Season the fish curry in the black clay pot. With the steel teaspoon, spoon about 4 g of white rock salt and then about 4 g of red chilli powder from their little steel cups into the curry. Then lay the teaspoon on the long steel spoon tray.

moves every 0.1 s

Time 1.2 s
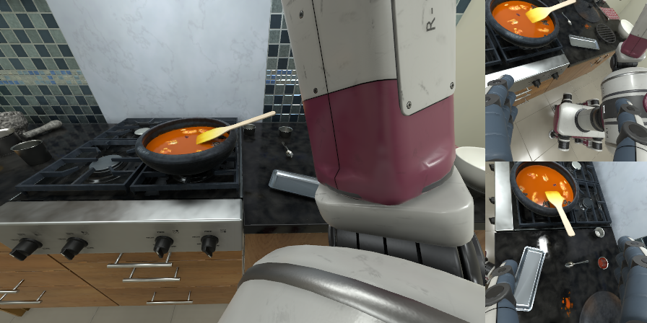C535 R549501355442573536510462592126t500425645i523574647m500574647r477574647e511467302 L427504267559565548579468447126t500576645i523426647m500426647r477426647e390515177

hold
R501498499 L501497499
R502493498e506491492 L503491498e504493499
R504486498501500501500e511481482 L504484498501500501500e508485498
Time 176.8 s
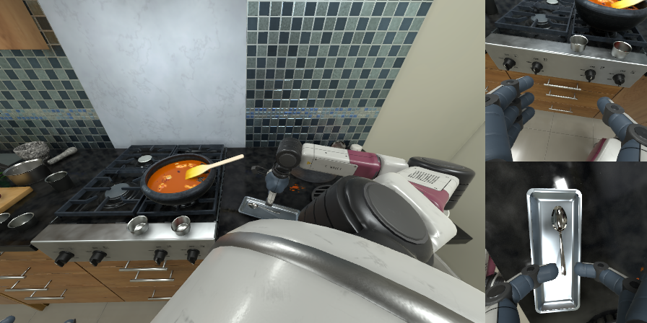C535 R526620364485598515527489596018t500482629i523602629m500517631r477600632e607562323 L404608268491553584599500511083t500551645i523450647m500450647r477450647e392568142

Rr500503498
Rt500495504i500498502m500504504r500499500
Rt500481514i500490508m500520514r500493505
Rt500462518i500480514m500540517r500482512
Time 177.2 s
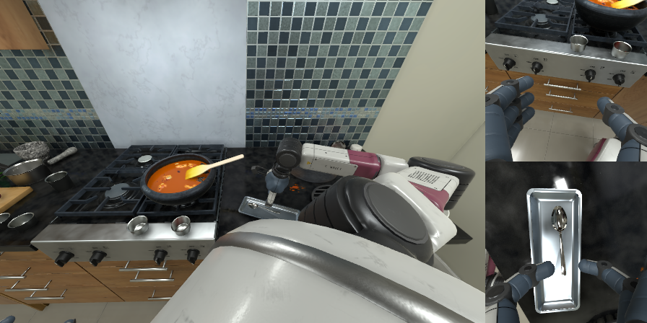C535 R526620364485598515527489596039t500472638i523597634m500529641r477596634e607562323 L404608268491553584599500511083t500551645i523450647m500450647r477450647e392568142

Rt500453512i500478514m500545511r500477514
Rt500460503i500481510m500537502r500481511
Rt500475497
Rt500487497m500509498r500495502
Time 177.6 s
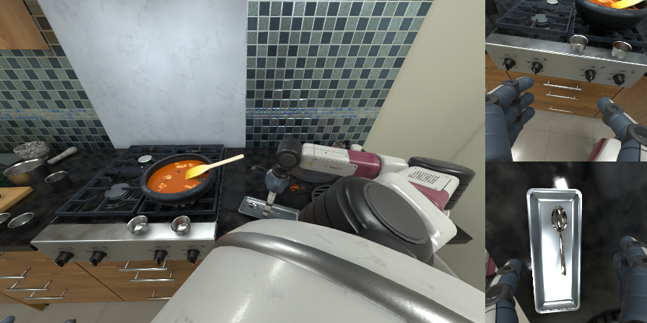C535 R526620364485598515527489596126t500428646i523575646m500572647r477576647e607562323 L404608268491553584599500511083t500551645i523450647m500450647r477450647e392568142

hold
hold
R493500499500503501500t500501500i500498500m500499500r500498500
R485499498500505501500t500510500i500489500m500490500r500490500
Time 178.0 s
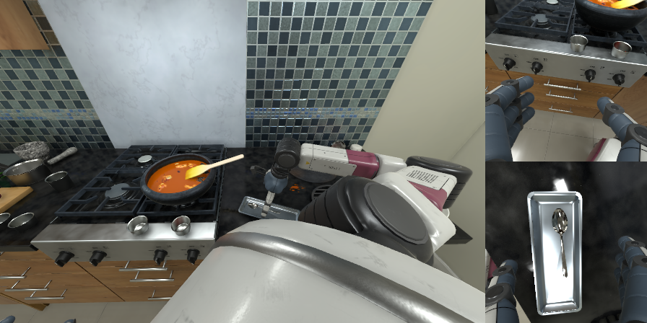C535 R524620364485598516530489595126t500426645i523573647m500572647r477572647e607562323 L404608268491553584599500511083t500551645i523450647m500450647r477450647e392568142

R471499496501509501500t500512500i500488500m500488500r500489500
R459499494502513502500t500510499i500489499m500489499r500490499
R449498493502516503500t500508499i500489499m500489499r500490499
R445497493502517503500t500507500i500488500m500489500r500489500
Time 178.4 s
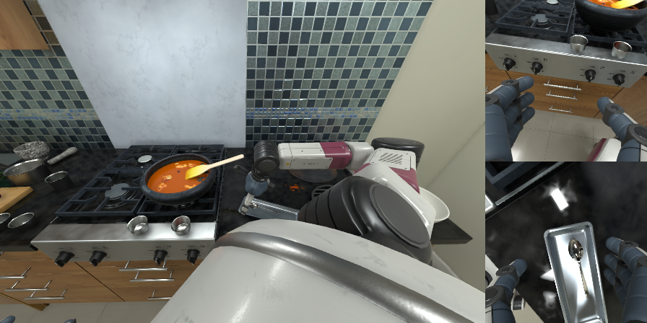C535 R506620361486597521548488587100t500438645i523557646m500556646r477558647e596558340 L404608268491553584599500511083t500551645i523450647m500450647r477450647e392568142

R444497492502518503500t500506500i500494500m500494500r500490500
R443497492502519503500t500506499i500494500m500494500r500495500
R444498492502519504500t500507499r500496500
R445498491503518504500t500499500r500498500
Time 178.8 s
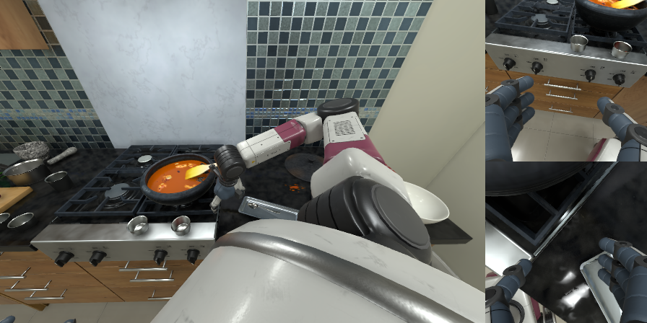C535 R482619358489595528570487570086t500445645i523550646m500550646r477550647e565541361 L404608268491553584599500511083t500551645i523450647m500450647r477450647e392568142

R448496487504516505500t500508501i500493500m500493500r500493500
R452495484505515506500t500504500i500499500m500500501r500499500e433485511
R458494480506514508500t500508500i500497500m500497500r500497500
R463494476508513510500t500501499i500503500m500503500r500502500
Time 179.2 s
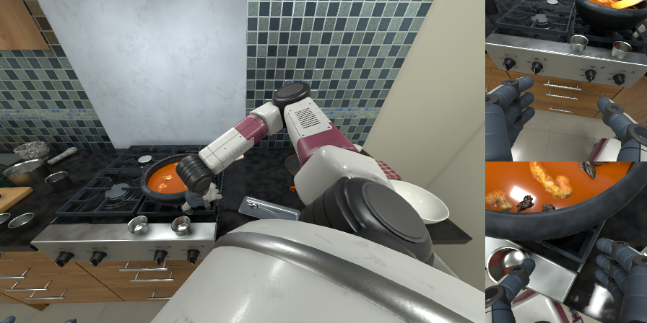C535 R462617351488591539585490552079t500450645i523547646m500547647r477547647e535533367 L404609268491553584599500511083t500551645i523450647m500450647r477450647e392568142

R469493472510511511500r500502500
R473492469511510511500
R477493469510509511500m500501500
R480494472510507510500
